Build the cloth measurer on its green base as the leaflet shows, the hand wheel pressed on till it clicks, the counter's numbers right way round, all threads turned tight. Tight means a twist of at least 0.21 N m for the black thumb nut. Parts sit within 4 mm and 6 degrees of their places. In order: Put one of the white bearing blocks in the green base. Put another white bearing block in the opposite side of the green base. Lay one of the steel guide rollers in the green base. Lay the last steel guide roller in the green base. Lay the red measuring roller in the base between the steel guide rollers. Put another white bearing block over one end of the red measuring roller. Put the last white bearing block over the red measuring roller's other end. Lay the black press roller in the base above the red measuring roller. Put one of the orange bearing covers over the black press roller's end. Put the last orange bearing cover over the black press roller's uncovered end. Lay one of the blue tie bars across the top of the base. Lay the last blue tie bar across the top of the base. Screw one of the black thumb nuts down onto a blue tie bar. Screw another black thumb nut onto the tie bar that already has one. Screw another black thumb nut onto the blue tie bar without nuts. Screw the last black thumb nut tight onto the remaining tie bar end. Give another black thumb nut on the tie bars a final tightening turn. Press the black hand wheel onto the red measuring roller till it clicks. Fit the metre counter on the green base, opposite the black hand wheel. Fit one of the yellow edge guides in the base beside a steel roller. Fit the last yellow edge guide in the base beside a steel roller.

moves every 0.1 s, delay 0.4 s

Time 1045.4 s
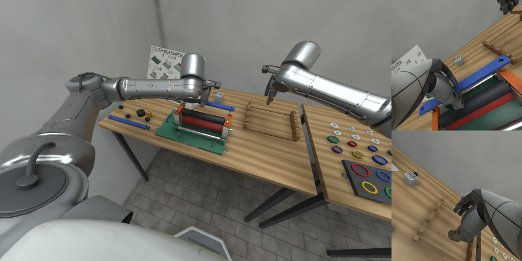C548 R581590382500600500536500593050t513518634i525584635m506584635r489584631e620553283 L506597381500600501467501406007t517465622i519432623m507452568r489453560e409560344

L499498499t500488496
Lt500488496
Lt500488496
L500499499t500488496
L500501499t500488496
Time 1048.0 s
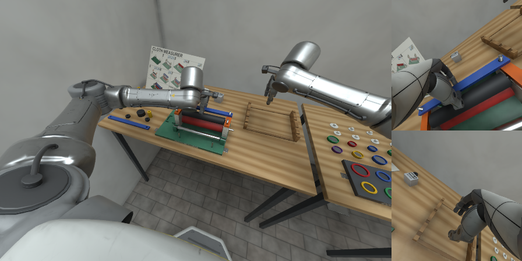C548 R581590382500600500536500593050t513518634i525584635m506584635r489584631e620553283 L506607381501600500467501406007t517465622i518432623m507452568r489453560e408565343

Lt500488496
Lt500488496
Lt500488496
Lt500488496
Lt500488496
Lt500488496
Lt500488496
Lt500492497i501507497
Lt500498499i500502499
Lt500501500i500499500
hold
Lt500501500i500499500
Li500499500
Lt499504500i499497500
Lt499508500i499494500m500501504r500502504
Lt499507500m500502507r500503507
Li500498500m500502508r500503507
L500494499m500500507r500501506
L499481499m500499505r500500504
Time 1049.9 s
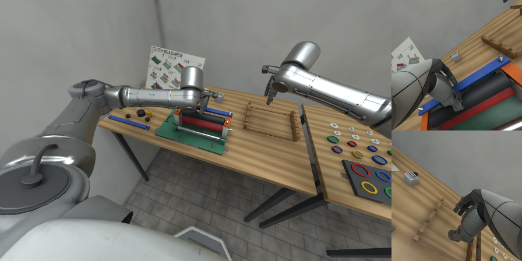C548 R581590382500600500536500593050t513518634i525584635m506584635r489584631e620553283 L506607381501600500467501406015t516470622i518427623m507452569r489454561e408565343

L495469499r500500503
L484462499i500499501
L471465500m500500501
L458478501
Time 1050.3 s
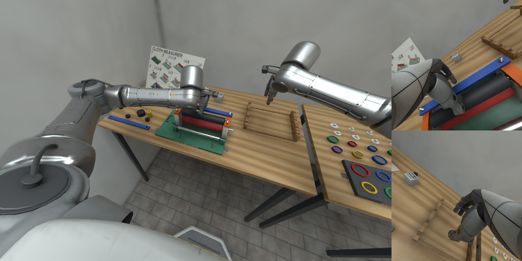C548 R581590382500600500536500593050t513518634i525584635m506584635r489584631e620553283 L506604381501600500467501406019t516475622i518425623m507453578r489456570e408563343

L450490502e458485477
L447497503e456483473
L447499503
L448499502
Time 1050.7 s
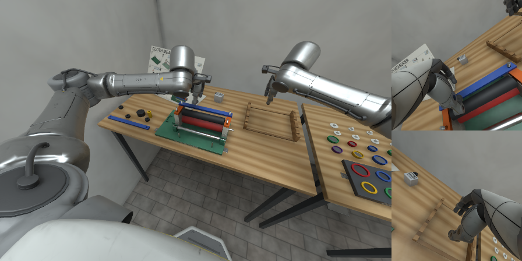C548 R581590382500600500536500593050t513518634i525584635m506584635r489584631e620553283 L494591381501600501467501406020t516475622i517424624m507453580r489456571e397555339

L448498501
L447499501
L447499502500500501500
L447499502
